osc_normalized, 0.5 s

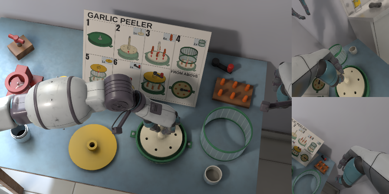R 554 -533 390, 5 -2 -100, 100 1 5, 25, tips 21 35 153, 30 81 155, 6 81 154. L 514 -233 120, 3 -4 -100, -9 99 -5, 3, tips 22 -48 152, 30 -70 153, 6 -72 154. Camera 33 -260 1387, 42 7 -91, 16 -99 0

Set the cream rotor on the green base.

[0.087, -0.080, -0.150, -0.039, -0.072, 0.009, 0.57, 0.000, 0.000, 0.000, 0.000, 0.000, 0.000, 0.000, 0.000, 0.000, -0.004, 0.002, 0.002, 0.000, 0.000, 0.000, 1.00, 0.000, 0.000, 0.000, 0.000, 0.000, 0.000, 0.000, 0.000, 0.000]
